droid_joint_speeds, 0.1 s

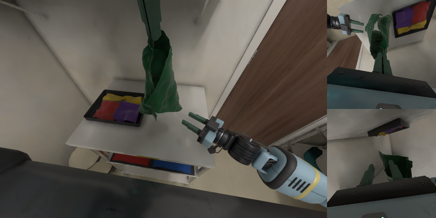R joints 58 52 -64 126 1 -9 52, 453 -53 144, 53 85 -7, -85 53 0, 42. L joints 150 24 -79 101 106 -102 49, 431 69 454, 39 -4 -92, 47 86 17, 2. Torso joints 433. Base. Head 8 50. Camera 176 11 519, 64 9 -76, 15 -99 0

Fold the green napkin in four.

[0.11, -0.10, -0.09, -0.19, 0.00, 0.17, -0.06, 0.62, 0.00, 0.00, -0.01, -0.01, 0.00, 0.00, -0.01, 0.99, 0.000, 0.000, 0.000, 0.00, 0.00, 0.00]
